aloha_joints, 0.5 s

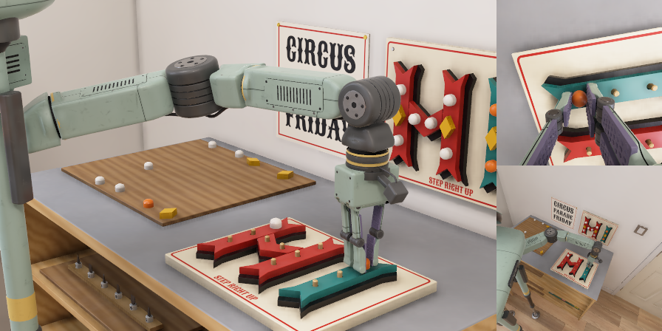R joints 51 101 93 61 78 93 15, 322 -643 61, 0 0 -100, -80 60 0, 20. Torso joints 616. Base. Camera -750 -963 556, 86 42 -30, 43 -90 -1
[0.887, 1.770, 1.632, 1.060, 1.366, 1.617, 0.269, 0.16, 0.616, 0.000, 0.000, 0.000]

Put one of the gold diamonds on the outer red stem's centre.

[0.889, 1.782, 1.626, 1.053, 1.359, 1.629, 0.271, 0.25, 0.616, 0.000, 0.000, 0.000]
